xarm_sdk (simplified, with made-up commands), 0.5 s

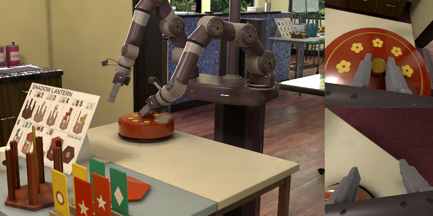R 371 -382 135, 23 -30 -93, -81 -59 -1, 76. L 403 -167 105, -18 -79 -59, -98 21 1, 29. Base. Camera 1978 1005 583, -80 -55 -23, -57 82 0
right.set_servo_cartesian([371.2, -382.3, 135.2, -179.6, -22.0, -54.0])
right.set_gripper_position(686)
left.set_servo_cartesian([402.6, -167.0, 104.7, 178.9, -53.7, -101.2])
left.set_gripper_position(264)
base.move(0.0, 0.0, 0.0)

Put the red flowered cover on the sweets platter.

left.set_servo_cartesian([402.8, -166.9, 97.4, 178.9, -53.8, -101.2])
left.set_gripper_position(178)
